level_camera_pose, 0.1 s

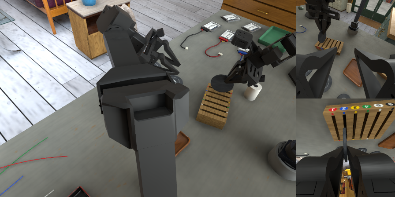R 284 450 508, -49 84 23, -41 1 -91, 4. L 88 345 427, 83 52 -21, -20 -8 -98, 36. Camera 562, 4 74 67, 100 -5 0
R571612377451584523459501409004 L522586357583552479480492402036

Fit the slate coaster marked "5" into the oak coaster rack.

R571613377451584523459501409000
